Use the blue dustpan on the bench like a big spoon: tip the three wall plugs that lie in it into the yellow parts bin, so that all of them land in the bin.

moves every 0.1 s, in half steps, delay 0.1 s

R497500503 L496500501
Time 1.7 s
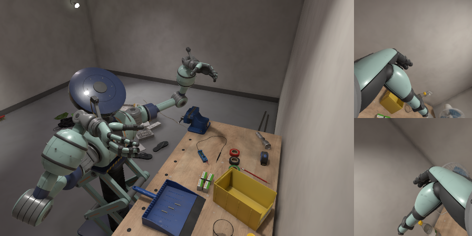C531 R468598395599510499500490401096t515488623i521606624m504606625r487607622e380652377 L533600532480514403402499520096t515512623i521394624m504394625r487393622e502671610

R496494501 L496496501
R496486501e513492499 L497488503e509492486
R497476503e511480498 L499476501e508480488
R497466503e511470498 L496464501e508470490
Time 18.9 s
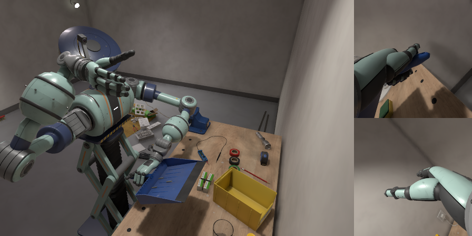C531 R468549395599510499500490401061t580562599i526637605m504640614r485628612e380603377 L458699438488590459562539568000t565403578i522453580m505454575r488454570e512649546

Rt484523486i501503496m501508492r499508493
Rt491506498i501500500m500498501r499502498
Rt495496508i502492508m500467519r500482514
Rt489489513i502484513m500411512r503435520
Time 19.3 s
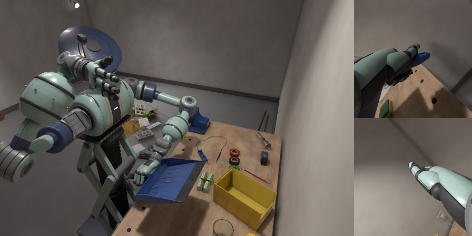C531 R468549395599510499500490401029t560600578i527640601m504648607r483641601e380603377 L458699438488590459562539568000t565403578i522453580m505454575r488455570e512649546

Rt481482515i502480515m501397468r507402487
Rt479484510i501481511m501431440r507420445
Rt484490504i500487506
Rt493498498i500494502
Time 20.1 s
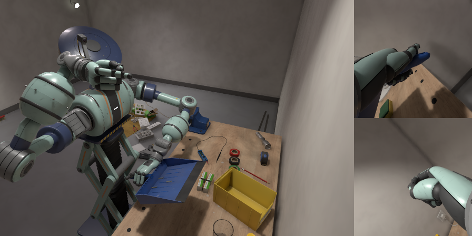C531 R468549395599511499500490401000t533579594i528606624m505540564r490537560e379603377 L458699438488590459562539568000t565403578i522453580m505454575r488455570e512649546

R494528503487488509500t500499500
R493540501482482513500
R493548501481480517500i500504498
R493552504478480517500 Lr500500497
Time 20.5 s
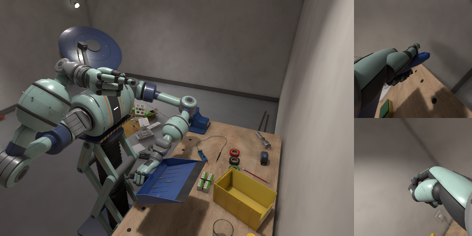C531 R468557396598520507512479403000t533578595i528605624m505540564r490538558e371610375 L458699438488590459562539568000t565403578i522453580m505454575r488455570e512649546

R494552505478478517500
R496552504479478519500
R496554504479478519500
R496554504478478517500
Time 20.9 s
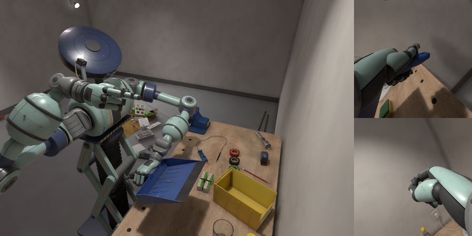C531 R468570397592535518530466411000t533578595i528605624m505540564r490538558e361618376 L458699438488590459562539568000t565403578i522453580m505454575r488455570e512649546

R496554504476478519500
R496554504476478519500
R496552504478478517500
R495552507479478519500
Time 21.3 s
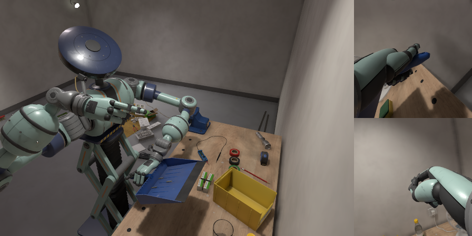C531 R467583397582552525550457425000t533578595i528605624m505540564r490538558e354622377 L458699438488590459562539568000t565403578i522453580m505454575r488455570e512649546

R495554507478478520500
R496552504476478519500
R497552506478478517500
R497554506478478517500
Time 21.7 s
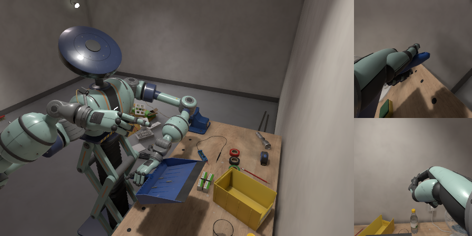C531 R467596398569567527567454442000t533578595i528605624m505540564r490538558e350624379 L458699438488590459562539568000t565403578i522453580m505454575r488455570e512649546

R497554506476478519500
R497554506476478519500
R497554506478480517500
R497554506479480519500
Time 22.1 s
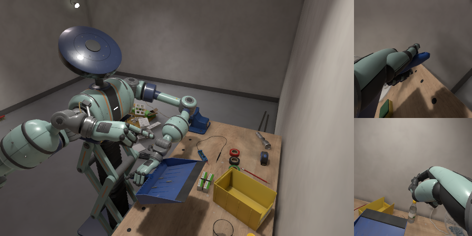C531 R466609399554581524582456463000t533578595i528605624m505540564r490538558e349625379 L458699438488590459562539568000t565403578i522453580m505454575r488455570e512649546

R498554507478478520500
R498554507476478519500
R497554508478478517500
R497554508478478517500
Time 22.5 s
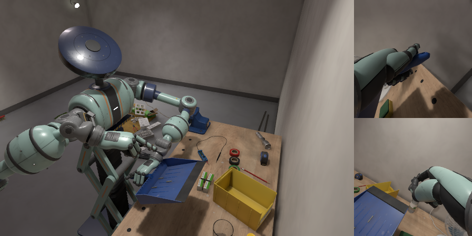C531 R466622400538591517592465484000t533578595i528605624m505540564r490538558e352625378 L458699438488590459562539568000t565403578i522453580m505454575r488455570e512649546

R497554508476478519500
R497556508476480519500
R501556510478480517500
R504556513478478517500e554494486 Le500498497
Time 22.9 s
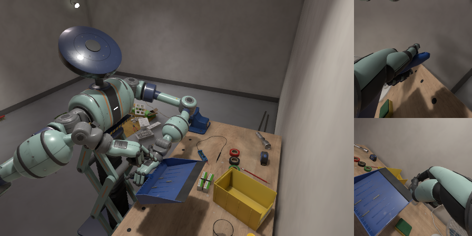C531 R466635401523597505597477504000t533578595i528605624m505540564r490538558e356626376 L458699438488590459562539568000t565403578i522453580m505454575r488455570e512649546

R510558517476478519500
R517558522476478519500
R527562530479478519500
R537560534478480517500
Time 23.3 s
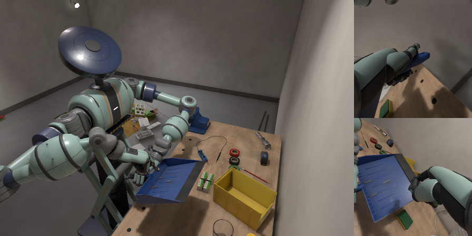C531 R469649404509599491597494524000t533578595i528605624m505540564r490538558e368625374 L458699438488590459562539568000t565403578i522453580m505454575r488455570e512649546

R539558537478480517500
R538554536481482515500
R530542530485486511500
R519526521490490507500
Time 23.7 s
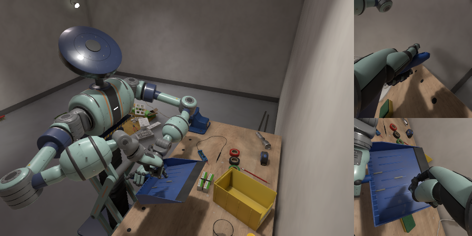C531 R478662411498597476592511537000t533578595i528605624m505540564r490538558e386626373 L458700438488590459562539568000t565403578i522453580m505454575r488455570e512649546

R508512512494496503500
hold
R496498501500500500500
R496498501
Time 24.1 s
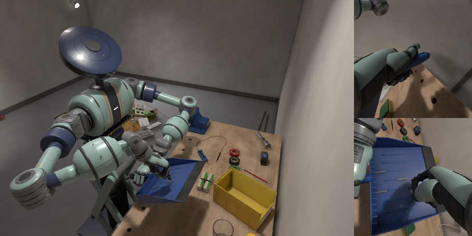C531 R480665413497596473591514539000t533578595i528605624m505540564r490538558e389626373 L458699438488590459562539568000t565403578i522453580m505454575r488455570e512649546

hold
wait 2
R494496505
hold
hold
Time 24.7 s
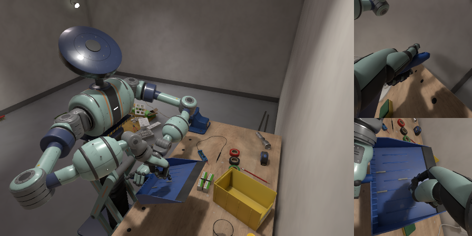C531 R480665413497596473591514539000t533578595i528605624m505540564r490538558e389626373 L458699438488590459562539568000t565403578i522453580m505454575r488455570e512649546

hold
R513508505
R528518510
R524522505e539504505
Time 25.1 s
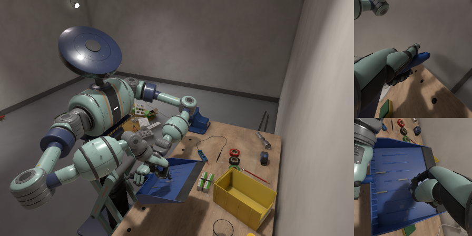C531 R482666414497596473591514539000t533578595i528605624m505540564r490538558e393626373 L458699438488590459562539568000t565403578i522453580m505454575r488455570e512649546

R511520501
R500514500
R493510504
R484510506i501505497 L491496502499500496500i500501496
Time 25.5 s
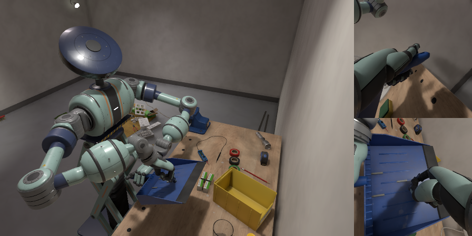C531 R485670414497596473591514539000t533578595i528606624m505540564r490538558e393627373 L458700438488590459561539569000t565403578i522453580m505454575r488455570e512650546

R480510510i501505497
R480510510i501505496
R480508510i501505496
R483500508i502503496
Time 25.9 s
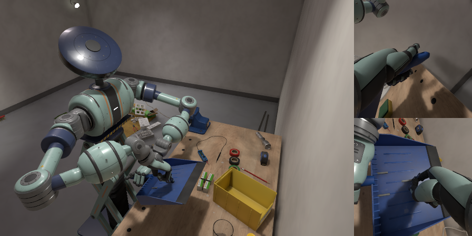C531 R481672416497596473591514539000t533578594i528610622m505540564r490538558e391628373 L458700438488590459561539569000t565403578i522454580m505454576r488455571e512650546

R486486505i501502496
R482466498i501502497 Lr500500497
R475454490i499497502 Lm500500496
R477458486i499497503
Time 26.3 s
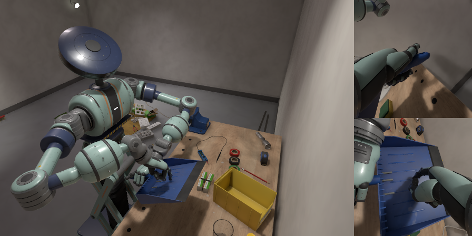C531 R478668415497596473591514539000t533578594i530612618m505540564r490538558e387626373 L458699438488590459562539568000t565403578i522454580m505454575r488455570e512649546

R479470486 Li500501496r500500497
R484476488i500499501e501488501
R484478488i500501501e494466503
R489484491e500468503
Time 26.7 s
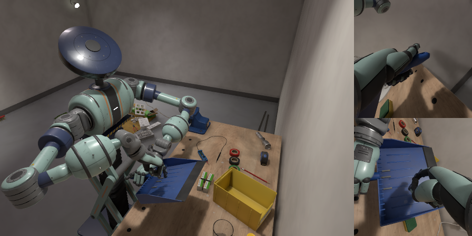C531 R474662412497596473591514539000t533578594i529609621m505540564r490538558e382622373 L458699438488590459562539568000t565403578i522454580m505454575r488455570e512649546

Re513484502
hold
hold
hold
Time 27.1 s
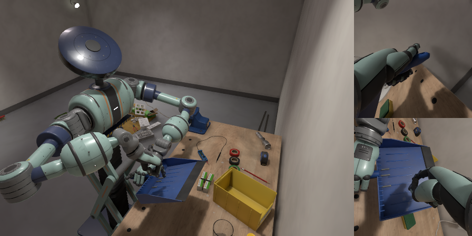C531 R473661411497596473591514539000t533578594i529610622m505540564r490538558e381619373 L458699438489590459562539568000t565403578i522454580m505454575r488455570e512649546

R497498503
R497492503 L494494508501500499500
R496478501501502499500e511470503 L502486514506496500500
R496464498503502497500e507454507 L510480520511494501500
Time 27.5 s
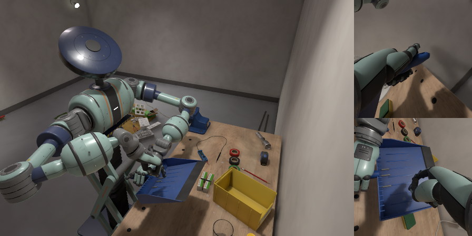C531 R473660411497596473591514539000t533578594i529610622m505540564r490538558e380617373 L458699438488591460561539569000t566403578i522454580m505454575r488455570e513648547

R496454498503504497500e513474505 L517476525513494502500
R496452501503504497500e526510498 L519476526513492502500
R497452500503504497500e534538493 L520476525514492504500m500500496
R497452497503504497500e541548495 L523474525514492504500e505476520
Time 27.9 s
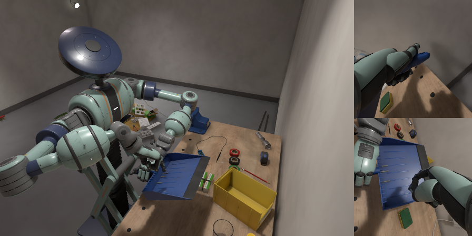C531 R473650411498597475592511537000t533578594i529610622m505540564r490538558e381617373 L463695444487594469556533576000t566403578i522454580m505454575r488455570e515641551

R496452496504504496500e545548497 L526474528514492504500e505480520
R495448494504504496500e547544498 L524472529517492504500i500501496e505484523
R495444494504504496500e547534501 L525472531517492504500e502490520
R493426490507506493500e540510502 L538466541521490505500e503484527
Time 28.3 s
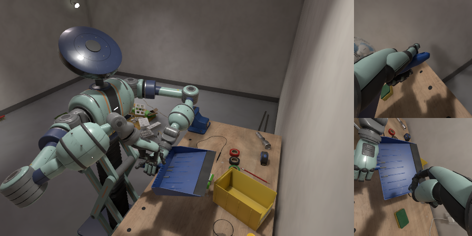C531 R473640409500598479594508535000t533578594i529610622m505540564r490538558e386626373 L470689450484597480550526583000t566403578i522454580m505454575r488455570e516635556

R494410487512510489500 L551464553528486510500e503480536
R492400485513514488500 L561462564531484510500e502478544
R489398485515516487500e523486501 L565464568531486510500r500500497e499482541
R489402485516516485500e525478504 L559470565528488510500e496488534
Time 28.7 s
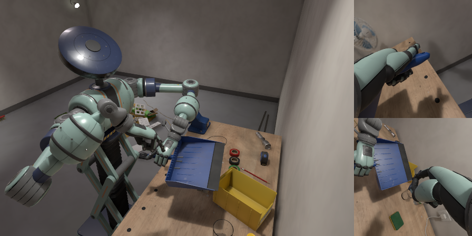C531 R472620406506599488596497527000t533578594i529610622m505540564r490538558e388622373 L482682463477597498539511591000t566404578i522454580m505454575r488455570e516628567

R492402483518516487500e524472505 L554474556524488508500e497490524
R491410484513514488500 L540484542518492502500e498494510
R491422487512514489500e527480506 L527488530511494501500
R493442490510510491500 L512492516507498499500
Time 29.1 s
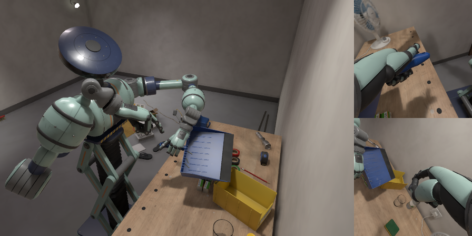C531 R471601403515599498598485515000t533578594i529610622m505540564r490538558e390616374 L493678474470595512532499595000t566404578i522454580m505454575r488455569e515625574

R495454494507506493500
R493484498503504497500 L496502501500500497500m500500496r500500497
hold
hold
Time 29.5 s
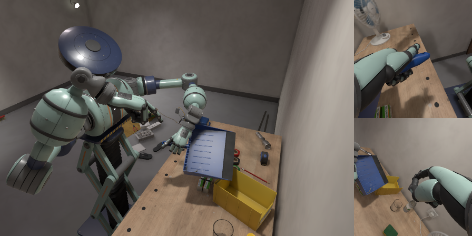C531 R470593402519598502598481509000t533578594i529610622m505540564r490538558e390613375 L494677475469594513531497595000t566404578i522454580m505454575r488456569e515624574

R497498503
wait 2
L494496500
L493496501
hold
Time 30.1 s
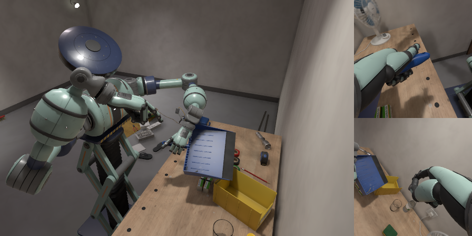C531 R470593402519598502598481509000t533578594i529610622m505540564r490538558e390613375 L494677475469594513531497595000t566404578i522454580m505454575r488456569e515624573

hold
L500490497499498501500
L505480493497496508500
L511470488495492515500
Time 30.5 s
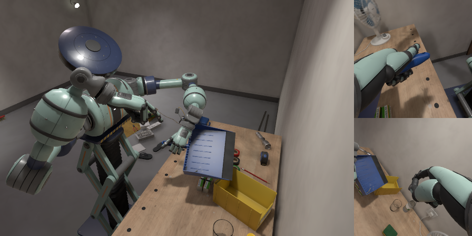C531 R470593402519598502598481509000t533578594i529610622m505540564r490538558e390613375 L494676475466593513530498595000t566404578i522454580m505454575r488456569e515625573

L515464484492490521500
L517458480490488525500
L520454477490486528500
L520450474490486531500
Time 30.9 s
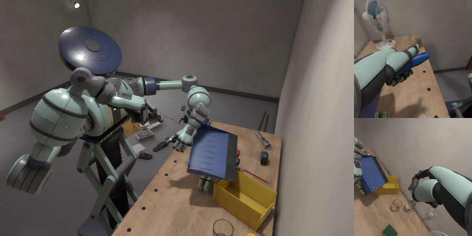C531 R470593402519598502598481509000t533578594i529610622m505540564r490538558e390613375 L497668470449586504522508597000t566404578i522454580m505454575r488456569e516629573

L518450475492486529500
L520448477492484529500
L521444478492484529500e502536466
L524442478492484529500e499546466
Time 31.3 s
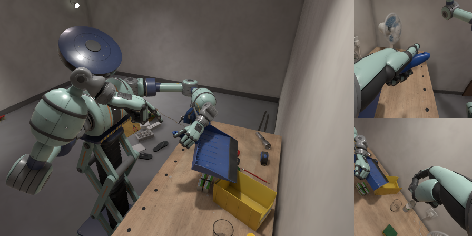C531 R470593402519598502598481509000t533578594i529610622m505540564r490538558e390613375 L502656464429570492507518598000t566404578i522454580m505455575r488456569e516635570

L525442480492484529500e499544460
L529444482493484528500e496544460
L532448485493482528500e495546462
L535450485492482529500r500500497e495536462
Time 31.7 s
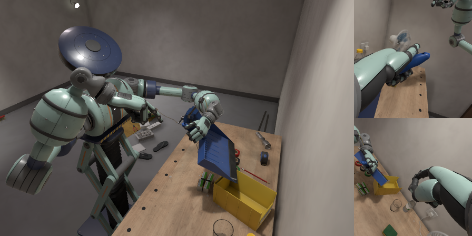C531 R470593402519598502598481509000t533578594i529610622m505540564r490538558e390613375 L508643458416551479490524597000t566404578i522454580m505455575r488456569e515644567

L539452486492482529500e495528462
L542454489490482528500e495526462
L543458491492482526500m500500496e493526460
L546458494493482528500e493524460
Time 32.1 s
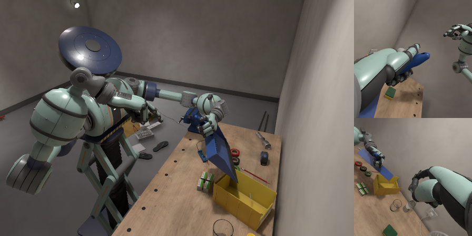C531 R470593402519598502598481509000t533578594i529610622m505540564r490538558e390614375 L518632455411528464471525592000t566404578i522454580m505455575r488456569e514651563

L547462495492482529500e493522460
L551468500492482529500r500500497e493518463
L551468502492482529500e493516463
L552474507490482528500i500501496e493516466
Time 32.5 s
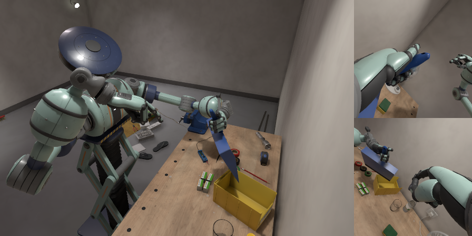C531 R470593402519598502598481509000t533578594i529610622m505540564r490538558e390613375 L530624453413504451453521586000t566404578i522454580m505455574r488456569e512656560

L552478510490482528500e493514469
L553480511490482528500e490518466
L553484514490482528500
L554492518489482529500r500500497
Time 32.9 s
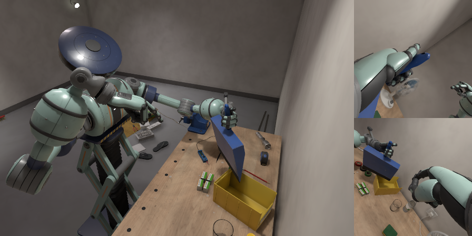C531 R470593402519598502598481509000t533578594i529610622m505540564r490538558e390614375 L543618454422481441438515577000t566404579i522454580m505455574r488456569e510662558

L553492522489482529500
L547496522490484525500
L539498522490488522500m500500496e492512470
L528498515494492517500e492508467
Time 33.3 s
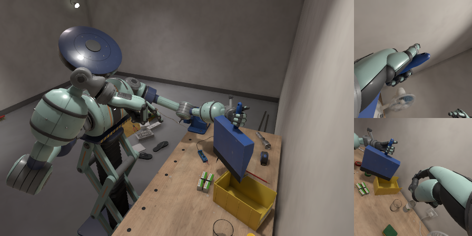C531 R470593402519598502598481509000t533578594i529610622m505540564r490538558e390613375 L556617458435461434427507568000t566404579i522454580m505455574r488456568e508666558

L518498511497494511500
L507496507498496507500
Lr500500497
hold
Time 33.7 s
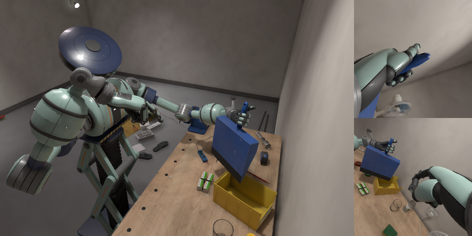C531 R470593402519598502598481509000t533578594i529610622m505540564r490538558e390613375 L561617460441454433424502565000t566404579i522454579m505455574r488456568e507668558

hold
hold
hold
L494494503
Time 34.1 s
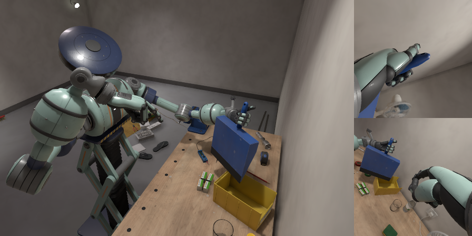C531 R470593402519598502598481509000t533578594i529610622m505540564r490538558e390613375 L561617460441454433424502565000t566404579i522454579m505455574r488456568e507668558

hold
hold
hold
hold
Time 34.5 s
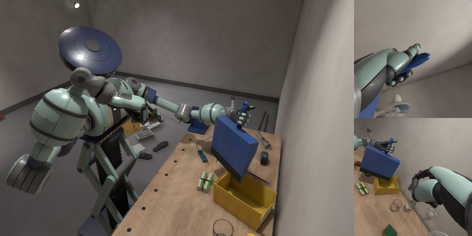C531 R470593402519598502598481509000t533578594i529610622m505540564r490538558e390613375 L561617460441454433424502565000t566404579i522454579m505455574r488456568e507668558

hold
hold
hold
hold
